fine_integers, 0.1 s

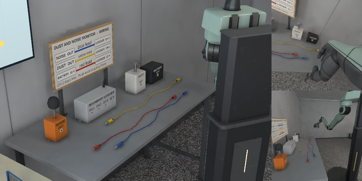R 665 -305 255, 0 17 -99, 98 19 3, 20, tips 22 27 129, 23 81 130, 8 52 89, -13 49 79. Base. Camera -1298 892 1120, 85 -31 -42, -35 -94 0
66482,-30525,25538,-19230,-23399,-1987,2026,2177,2719,12853,2300,8073,12981,785,5236,8947,-1320,4884,7928,0,0,0

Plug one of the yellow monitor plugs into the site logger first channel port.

68436,-26110,23928,-18859,-23582,-2212,1237,2277,3419,12653,2400,7473,12781,785,5236,8747,-1320,4883,7828,2,0,-2
